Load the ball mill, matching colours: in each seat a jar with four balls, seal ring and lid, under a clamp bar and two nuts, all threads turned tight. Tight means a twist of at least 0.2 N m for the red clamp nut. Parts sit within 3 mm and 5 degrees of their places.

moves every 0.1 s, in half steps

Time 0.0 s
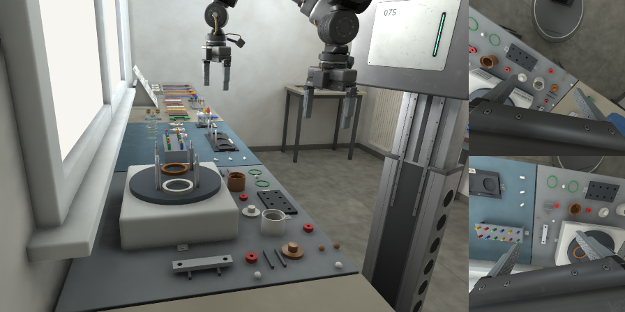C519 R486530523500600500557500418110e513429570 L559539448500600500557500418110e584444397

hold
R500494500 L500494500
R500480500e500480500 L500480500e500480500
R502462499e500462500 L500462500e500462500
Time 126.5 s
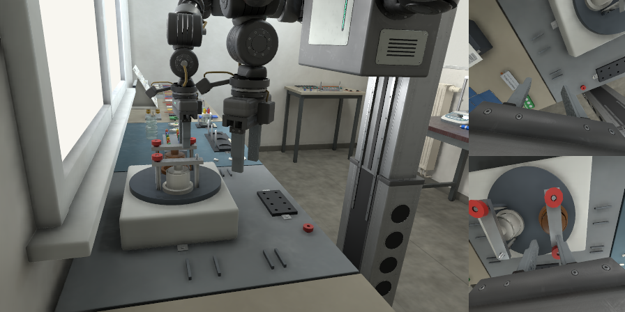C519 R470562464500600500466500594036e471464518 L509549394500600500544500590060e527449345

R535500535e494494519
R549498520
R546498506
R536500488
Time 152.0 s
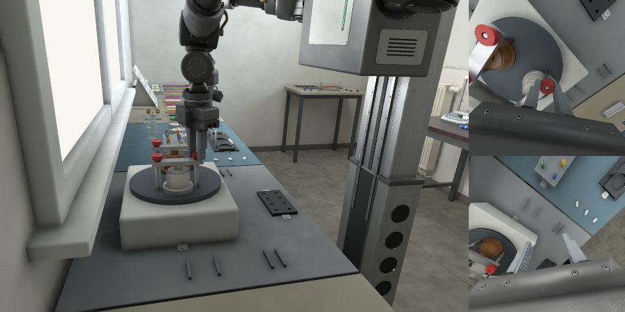C519 R477549523500600500544500590060e475452576 L481563440500600500571500430026e498452397

hold
hold
hold
hold
hold
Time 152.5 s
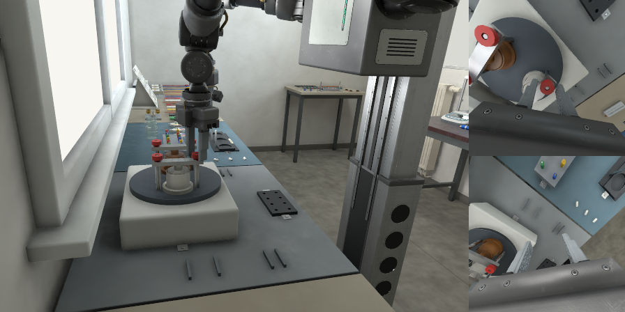C519 R477549523500600500544500590060e475452577 L481563440500600500571500429037e498452398

L502492499
L505480496500496500500
L507472489500488500500
L513468481500476500500
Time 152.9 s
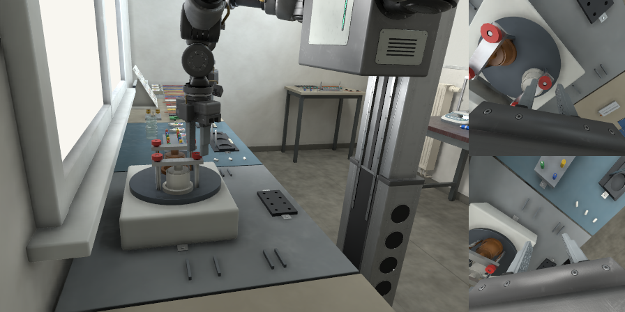C519 R477549523500600500544500590060e475452577 L482558439500600500575500434037e499449396

L520468470500464500500
L525468460500454500500
L530474452500444500500
L535486446500438500500
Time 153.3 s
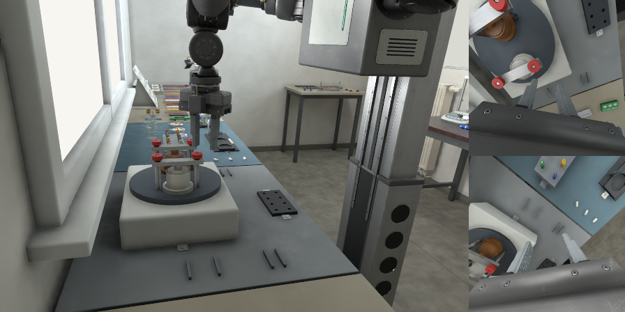C519 R477549523500600500544500590060e475452577 L487552430500600500594500465037e502445386

L538492443500432500523
L538494443500430500500
L536494444500430500500
L537494441500428500500
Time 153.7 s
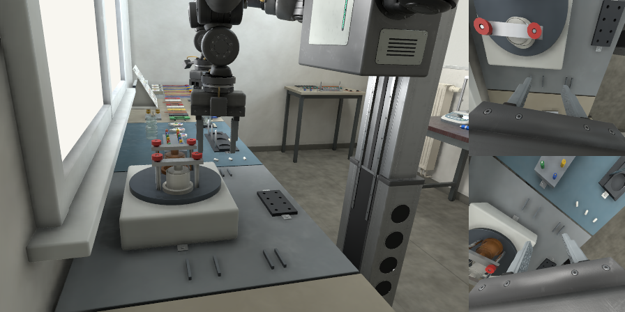C519 R477549523500600500544500590060e475452577 L495551418499600500599501515060e508445372

L538494443500430500500
L537494441499430498500
L538494443499430498500e539496447
L538494443500430500500e543494446
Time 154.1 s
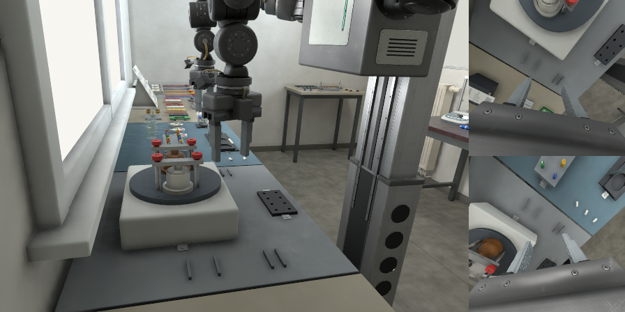C519 R477549523500600500544500590060e475452577 L502550407500600500582500558060e516446359

L536496448500436500500e545506445
L531496454500444500500e545520445
L523498463500456500500e539518458
L517498473500468500500e525506475
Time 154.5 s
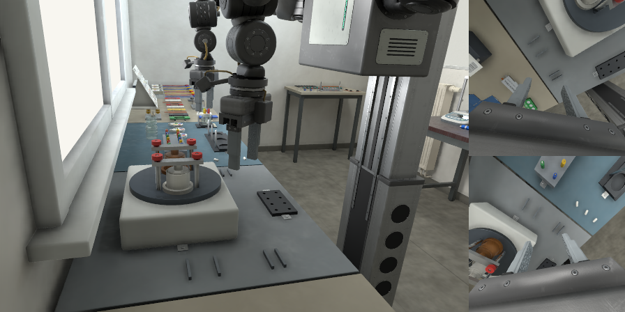C519 R477549523500600500544500590060e475452577 L509549396499600500549500587060e525448348

L510498484499480498500e515502487
hold
L500500500
hold
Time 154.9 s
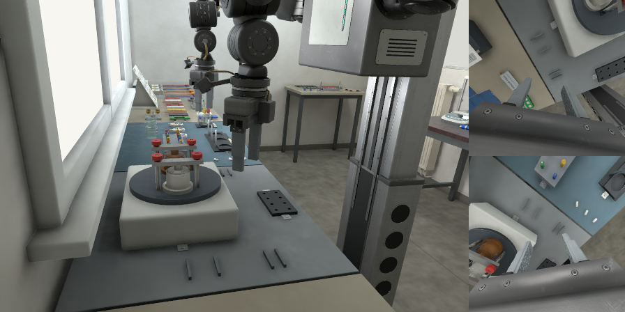C519 R477549523500600500544500590060e475452577 L509549395500600500543500590060e527448346

hold
L502500499
hold
hold
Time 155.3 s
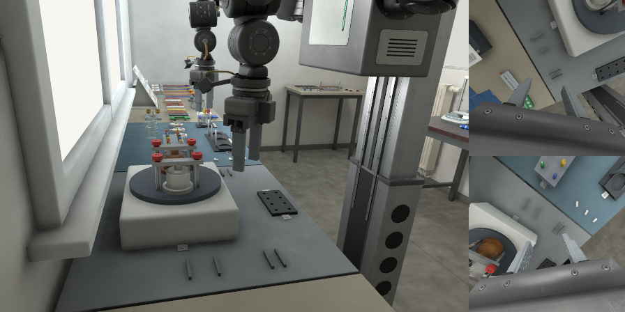C519 R477549523500600500544500590060e475452577 L510549395500600500544500590060e527448346

hold
hold
hold
hold
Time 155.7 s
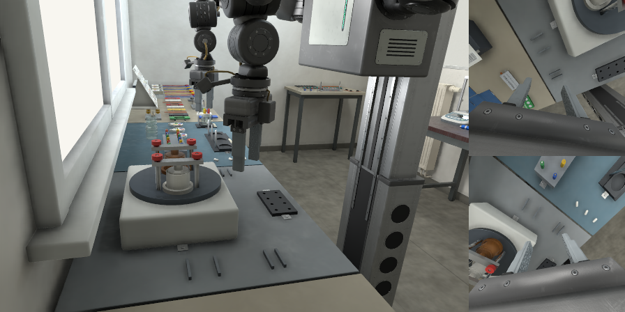C519 R477549523500600500544500590060e475452577 L510549395500600500544500590060e527448346

hold
hold
hold
hold
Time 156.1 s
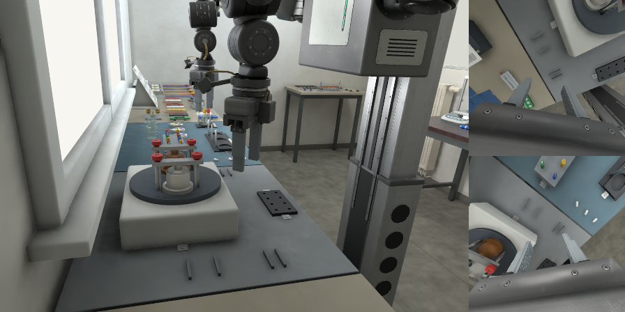C519 R477549523500600500544500590060e475452577 L510549395500600500544500590060e527448346

done
